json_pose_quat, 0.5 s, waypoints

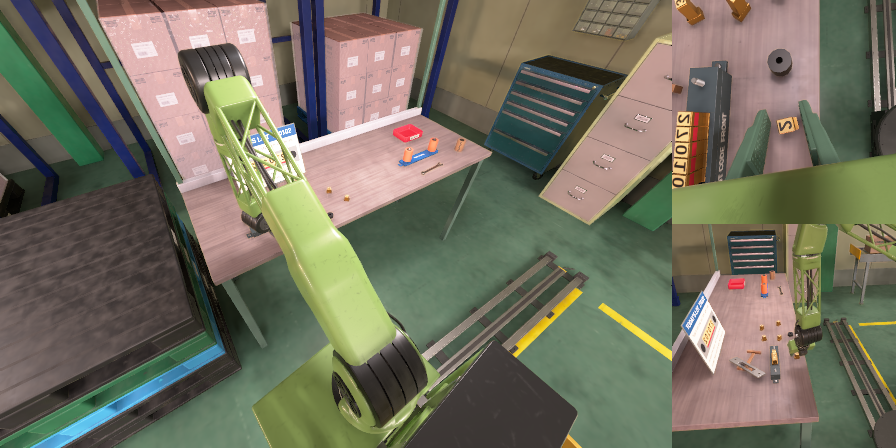R 704 -186 18, 7 -58 -81, -99 -12 0, 38. Base. Camera 2 145 886, 53 -42 -73, -62 -78 0
{"arm": {"position": [0.704, -0.186, 0.018], "rotation": [0.203, 0.713, -0.630, 0.231], "gripper": 0.038}, "base": [0.000, 0.000, 0.000]}

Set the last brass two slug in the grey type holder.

{"arm": {"rotation": [0.202, 0.716, -0.627, 0.232], "gripper": 0.010}}
